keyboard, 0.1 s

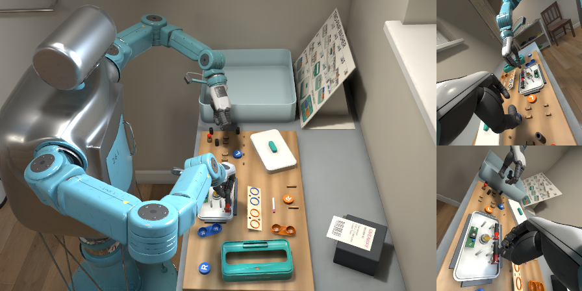R -33 966 844, 1 100 -1, 55 0 84, 0, tips 15 39 124, 25 59 126, 6 51 124. L -39 938 1093, -2 97 -25, -37 22 90, 10, tips 18 -29 106, 18 -64 108, 7 -44 74. Base. Camera 1067, -3 68 73, 100 5 0

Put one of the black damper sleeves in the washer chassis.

R> a9 f3 w1 x1
